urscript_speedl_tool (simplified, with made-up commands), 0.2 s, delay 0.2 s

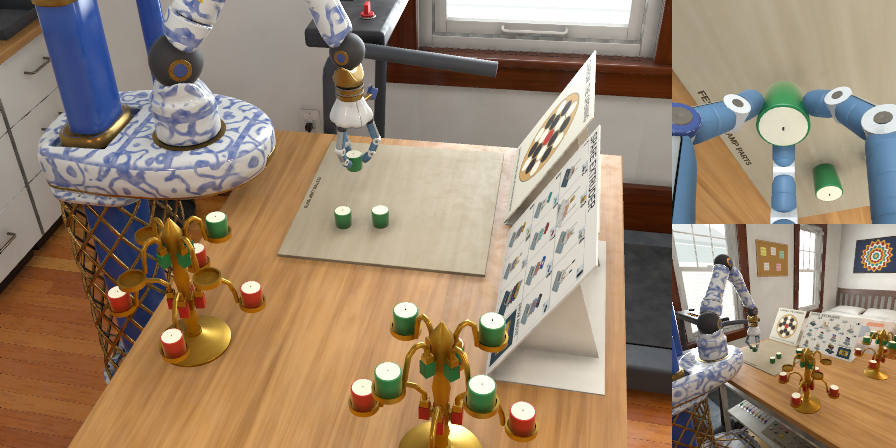R -22 968 1607, 0 100 0, 46 0 -89, 32, tips 0 -24 146, 20 12 146, -21 12 146. Base. Camera 1050, -4 58 81, 100 6 0

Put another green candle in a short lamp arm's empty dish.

speedl(in_tool([-0.156, 0.188, -0.132, 0.00, -0.01, 0.34]), a=5)
rq_move(225)
set_thumb([0.000, 0.005, 0.000])
set_index([-0.005, 0.000, -0.002])
set_middle([0.000, 0.000, 0.000])
set_base([0.000, 0.000, 0.00])
